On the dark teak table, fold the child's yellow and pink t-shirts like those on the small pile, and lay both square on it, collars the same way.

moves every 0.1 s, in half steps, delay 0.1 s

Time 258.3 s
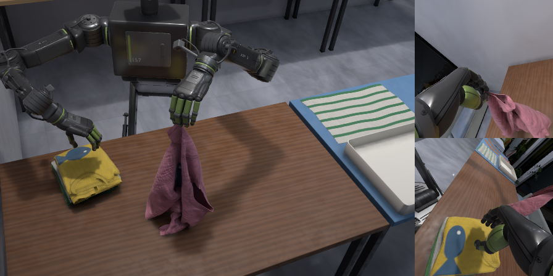C543 R415751508500600500599500517045t515517625i521577626m504577625r487578621l473579609e346711560 L495682468484594468542535584000t515458622i521444624m504444625r488446621l472444610e559689546

L515442508494490503500l500501500
L514442509493490501500r500501500
L512440510493492501500i499504500
L511440512494492503500t501496499
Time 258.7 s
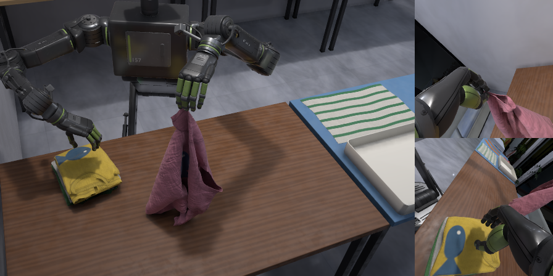C543 R415751508500600500599500517045t515517625i521577626m504577625r487578621l473579609e346711560 L498672469485592464536539585000t515458622i521443624m504444625r488446621l472445610e558685547

L511442515494492503500m500501499e494466508
L511440515493492501500t501495498m500502499r500501500l500501500
L511440515494492503500i500504498
L506440516494492503500
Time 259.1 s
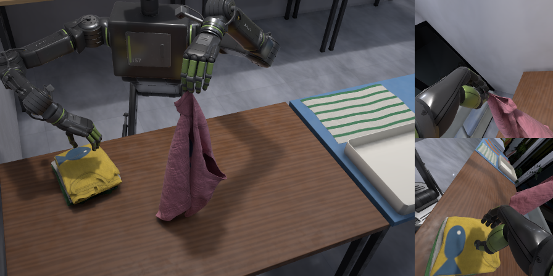C543 R415751508500600500599500517045t515517625i521577626m504577625r487578621l473579609e347712560 L501657472486590458529544585000t515458622i521444625m504445624r488448621l472445610e556677549

L506442516493492501500
L506442516493492501500t501495499
L506446516494494503500
L502450514496494501500
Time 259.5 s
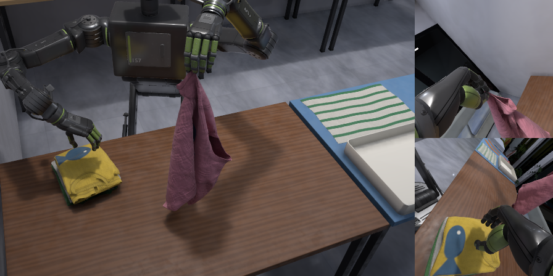C543 R415751508500600500599500517045t515517625i521577626m504577625r487578621l473579609e347712560 L502645475487588454524548584000t515458622i521444625m504445624r488448621l472446610e554671551

L502460511496494501500
L502474509t501495498
L503486506
hold
